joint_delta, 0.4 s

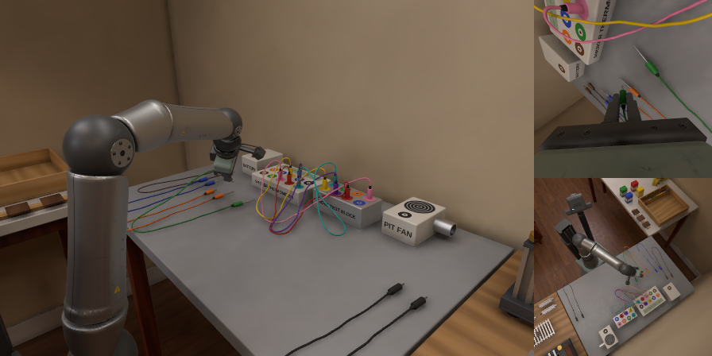R joints 33 5 42 99 23 49 -117, 558 136 89, 43 41 -80, -78 -28 -56, 12. Torso joints 268. Base. Camera -184 -533 469, 76 54 -37, 57 -82 -3

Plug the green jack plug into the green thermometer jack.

R562536506475645513799488 B500500500
